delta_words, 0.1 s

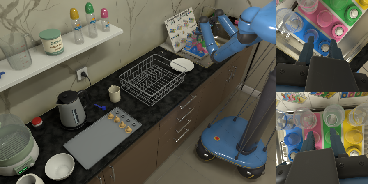R 579 997 1941, -38 88 29, 61 0 79, 36. L 530 1001 1823, 11 92 38, 97 -2 -24, 36. Base. Camera 1152, -1 66 75, 100 1 0

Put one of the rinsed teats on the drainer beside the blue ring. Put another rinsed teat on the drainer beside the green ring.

R left 47 up 22 near 3 ccw 8 L left 29 up 23 near 6 tipaway 3 cw 6 B500500500
